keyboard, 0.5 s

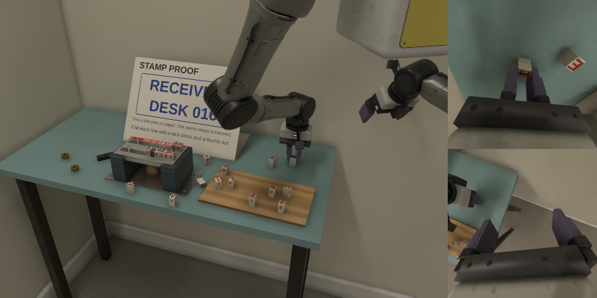R 440 461 958, -11 82 56, 98 0 19, 94. L 224 642 1030, 0 100 0, -96 0 27, 18. Base. Camera 1422, 0 52 86, 100 0 0

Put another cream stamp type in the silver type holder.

L> a29 r45 s5 q5 x5
